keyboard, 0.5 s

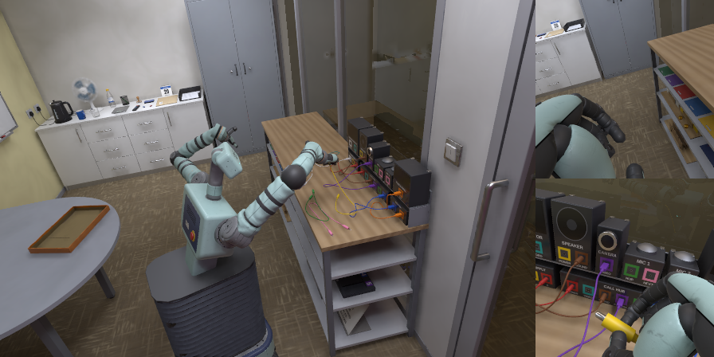R 196 781 1447, -2 81 58, 100 -1 5, 0, tips 16 29 89, 16 47 91, 5 37 53. L -285 771 1788, 49 85 19, 36 0 -93, 15, tips 14 -20 91, 14 -59 92, 6 -36 62. Base. Camera 1013, -7 49 87, 99 13 0

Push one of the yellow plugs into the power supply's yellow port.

R> a40 r104 w3 thumb -1 -4 2 index -1 2 3 middle 0 1 -1
